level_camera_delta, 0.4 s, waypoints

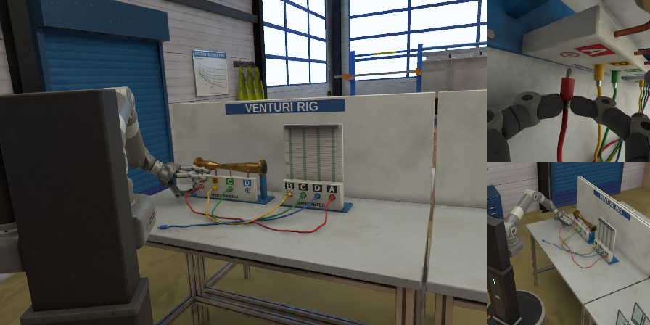R -241 422 1560, 81 58 7, 57 -76 -31, 6, tips 0 -18 159, 30 95 176, 0 12 161, -30 94 176. Base. Camera 479, -1 20 98, 100 6 0

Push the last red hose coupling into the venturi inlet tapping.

R501500501500499500494t500510493i500499500m500487493r500498501 B500500500
